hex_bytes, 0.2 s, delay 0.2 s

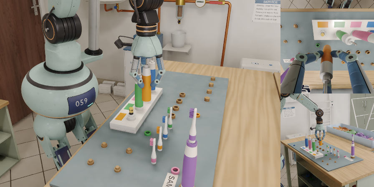R 19 320 752, 1 100 0, 77 -1 64, 23, tips 0 -20 146, 16 9 146, -17 10 146. Base. Camera 486, 0 43 90, 100 0 0

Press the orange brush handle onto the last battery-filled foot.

85579A867800800800F19800800800800800800800800800800800800
